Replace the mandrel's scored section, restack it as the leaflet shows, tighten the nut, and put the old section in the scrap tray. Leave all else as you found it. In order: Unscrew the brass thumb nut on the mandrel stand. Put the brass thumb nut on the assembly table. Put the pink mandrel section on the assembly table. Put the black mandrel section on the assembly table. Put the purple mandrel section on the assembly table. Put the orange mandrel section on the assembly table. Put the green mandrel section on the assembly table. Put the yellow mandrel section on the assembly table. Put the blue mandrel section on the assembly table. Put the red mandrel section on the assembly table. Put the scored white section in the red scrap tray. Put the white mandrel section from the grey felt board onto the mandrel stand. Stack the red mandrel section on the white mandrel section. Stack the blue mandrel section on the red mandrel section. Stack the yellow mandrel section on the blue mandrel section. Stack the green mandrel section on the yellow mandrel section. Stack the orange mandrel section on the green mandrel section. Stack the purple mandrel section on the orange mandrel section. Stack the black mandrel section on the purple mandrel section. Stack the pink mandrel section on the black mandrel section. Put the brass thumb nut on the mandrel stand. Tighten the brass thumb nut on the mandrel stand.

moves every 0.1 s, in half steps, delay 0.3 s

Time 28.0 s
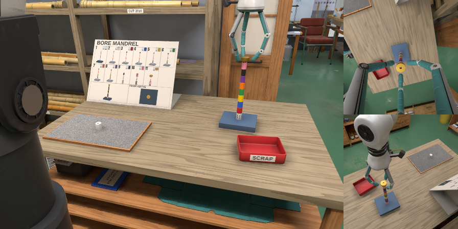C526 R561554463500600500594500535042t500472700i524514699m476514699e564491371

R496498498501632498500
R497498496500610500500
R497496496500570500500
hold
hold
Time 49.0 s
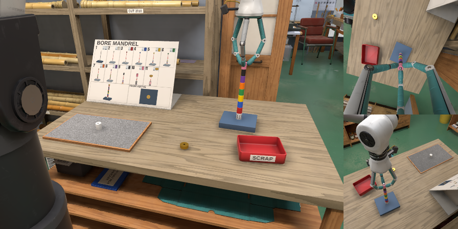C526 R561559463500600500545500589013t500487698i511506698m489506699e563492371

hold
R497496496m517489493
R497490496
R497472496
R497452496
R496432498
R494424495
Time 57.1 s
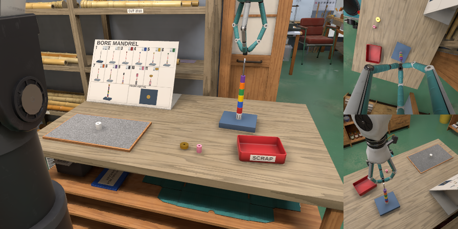C526 R560546462500600501546499589010t500488698i510506698m490506698e566488370

R440588400
R442614403
R444624409
R446628409e512538428
R445628411e508536433
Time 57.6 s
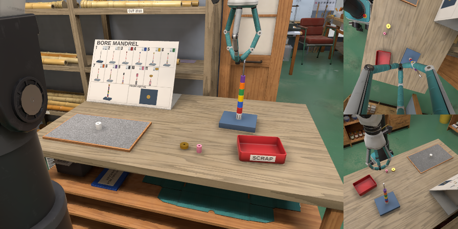C526 R550552443501600501546499589010t500488698i510505698m490505698e573493356

R448628410e505534436
R447630412e498536439
R450630416
R454628425
R465624443
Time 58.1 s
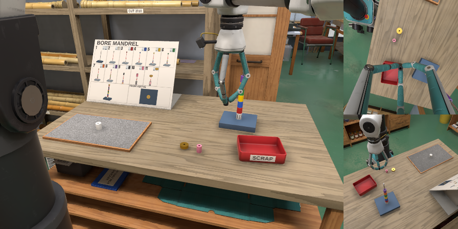C526 R539579424501600500546500589010t500488698i510505698m490505698e575501341

R476614462i486488493
R487592480
R494566490
R497536496
hold
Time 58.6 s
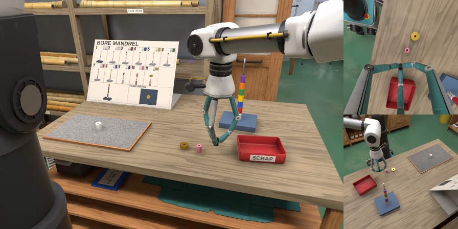C526 R531605412500600500546500589010t500488698i510505698m490505698e572510333

hold
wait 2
R498500499500504500500t500507498i493494497m507494497
R498502499500508500500t500499500i500500501m500500501
R496502498500508500500i501500500m499501500
Rt500499500i501501500m499501500
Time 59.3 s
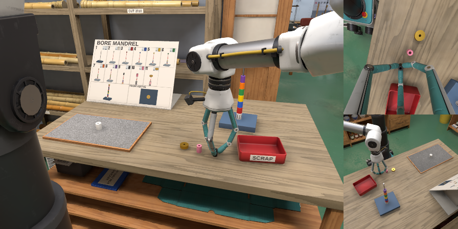C526 R531612411500600500546500589010t500488698i510505698m490505698e569514332

R499496497t500499499i502501499m499501499
R499490497t500498500i502501500m498501500
R499466497500498500500t500490501i509505501m492505501
R499436502500496500500t500484502i514508501m486508501
R511400523500494500500t500488501i512507500m488507501
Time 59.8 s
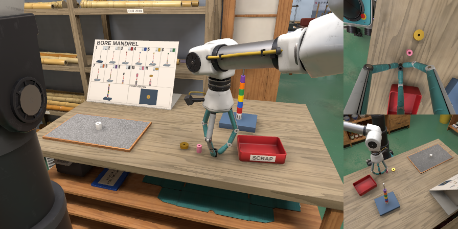C526 R531613411500600500549500587015t500485698i512506699m488507698e569514332

R527378546500492500500t500494500i506504500
R545376577t500498500i502502500
R557384599m499501500e511458565
R568394613e500462578
R570398618
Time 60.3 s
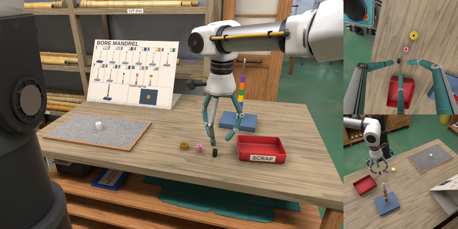C526 R533599414500600501547500588048t500470699i526515699m474515699e573509333

R570398618
R564400615
R557412599
R544430579
R527456546
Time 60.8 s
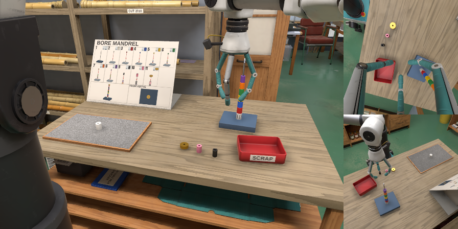C526 R546577437499600500545500589050t500469699i527515699m473516699e572501348

hold
hold
hold
hold
R512504526t500502500i498499500m502499500
